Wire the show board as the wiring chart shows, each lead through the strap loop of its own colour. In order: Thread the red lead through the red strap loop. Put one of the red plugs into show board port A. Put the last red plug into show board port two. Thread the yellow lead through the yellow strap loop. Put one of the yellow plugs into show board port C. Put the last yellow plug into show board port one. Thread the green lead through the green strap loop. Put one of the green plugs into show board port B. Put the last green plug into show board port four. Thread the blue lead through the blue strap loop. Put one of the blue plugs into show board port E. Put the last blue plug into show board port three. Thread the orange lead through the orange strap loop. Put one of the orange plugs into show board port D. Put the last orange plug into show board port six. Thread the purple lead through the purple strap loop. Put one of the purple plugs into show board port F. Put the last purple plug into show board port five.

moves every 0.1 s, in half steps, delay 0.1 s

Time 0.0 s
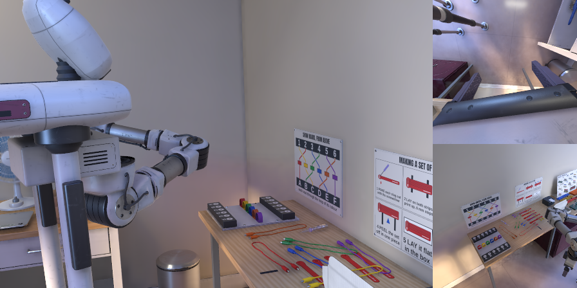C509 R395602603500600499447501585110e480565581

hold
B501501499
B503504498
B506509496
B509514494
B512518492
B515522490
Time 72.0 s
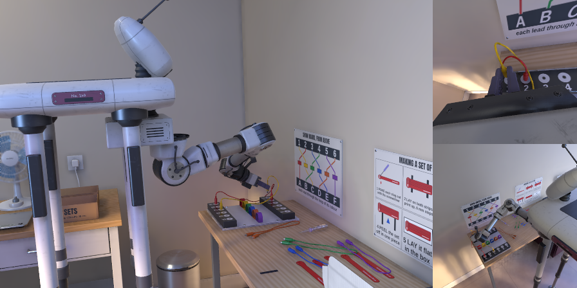C509 R554639738579551533539500408011e538564644

hold
hold
hold
R500510500500500498500
R500518502500500494500
R500522502e495514514
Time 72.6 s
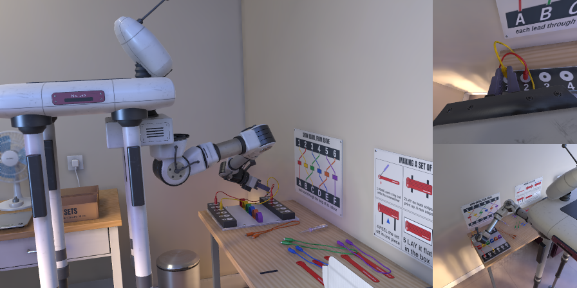C509 R554640737580550534539500408011e538566645

R502520500501500498500e496510509
R501520498e498510507
R500524498
R500528500
R500532500
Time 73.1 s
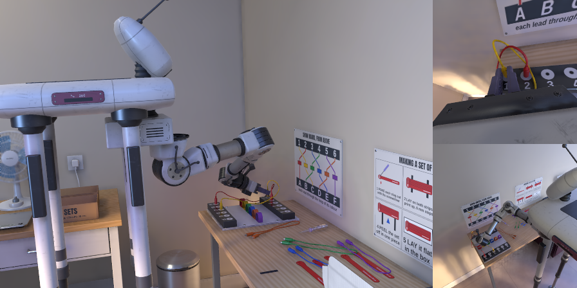C509 R554644738582546535539500408011e537569647

hold
R500522498
R500522498497500505500
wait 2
R500516498
R500510498
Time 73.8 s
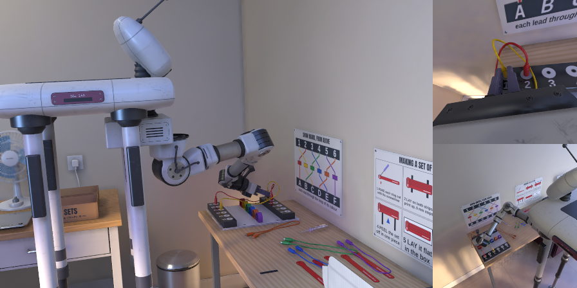C509 R554646738582545535539500408011e537570648

R500504498
R498498499
hold
hold
R498498499500500500510
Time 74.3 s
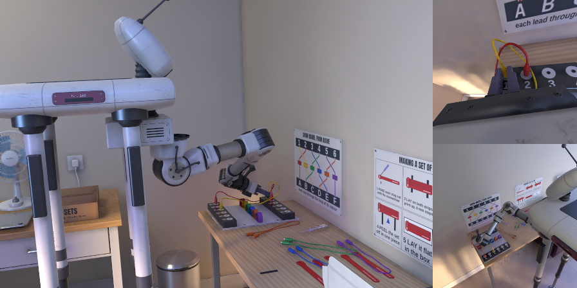C509 R554646738581547535539500408011e537569647

hold
hold
hold
R498498499
R482490492
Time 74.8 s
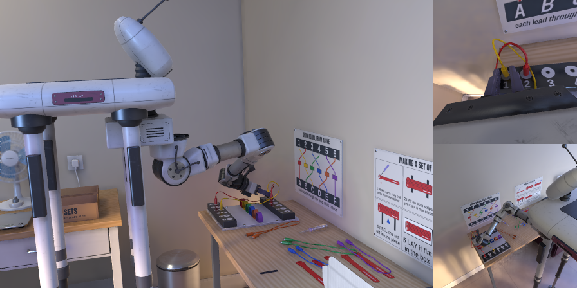C509 R554645737581547535539500408021e537569647

R465476484499500502500
R459456484495500512500e500458485
R467442484489500523500
R484432479484494535500
R502436467480484542500
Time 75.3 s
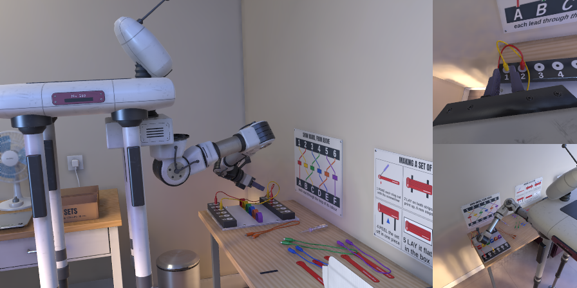C509 R547638735577554533539500408021e537562644

R515456438479468538500e538462371
R523482412483452529500e544490337
R529502392484442520500e533498321
R529508386485440516500e513488323
R530512381483438515500e500506329
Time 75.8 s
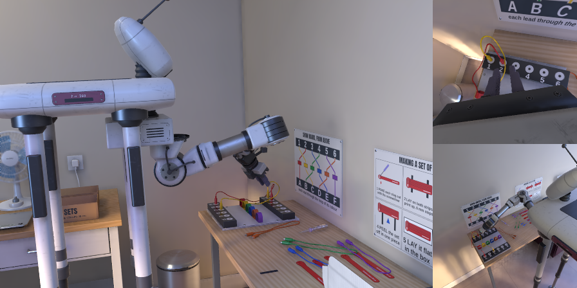C509 R551629715545579541568499427021e545554612

R531512379481436513500e490520336
R533514376480434511500e479520357
R532512374480432509500e472518379
R532514372477432508500e472526396
R533516370474430504500
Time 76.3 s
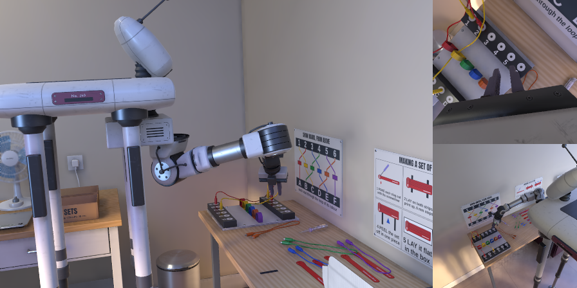C509 R558632684512590543597499475021e542556574

R535516368473428500500
R534516366473428499500
R532514364474430496500
R532516366476430494500
R534516366477430489500
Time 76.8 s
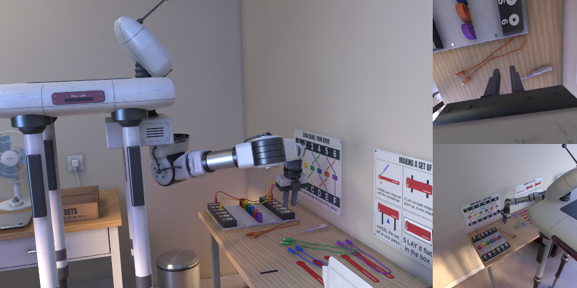C509 R565635651492597523594499534021e535562557

R533520368476430487500
R531528377480432484500
R527538392482436484500
R519540421486450487500
R513536451491466490500
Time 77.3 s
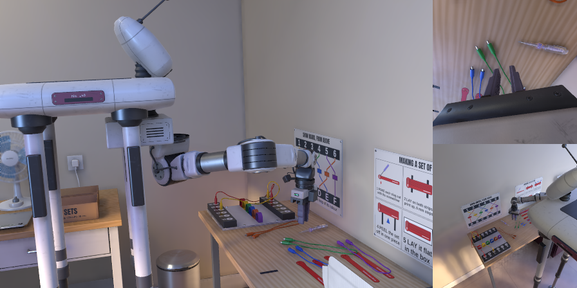C509 R572642621497600503560500580021e528563546

R506524476494482493500
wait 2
R500500502500500500500
hold
R500500500
R503508497500498500495
